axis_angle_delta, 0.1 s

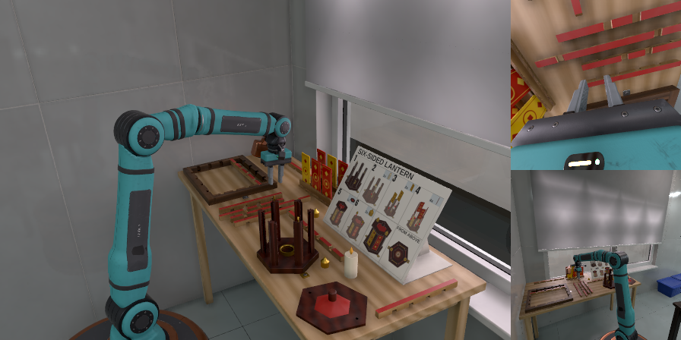R 711 83 104, -7 2 -100, -99 15 8, 30. Base. Camera -173 -1218 833, 48 78 -40, 84 -54 -6

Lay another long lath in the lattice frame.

position: -1.0 -7.2 0.6; rotation: 0.00 1.00 0.00 1.1
base: 0.0 0.0 0.0
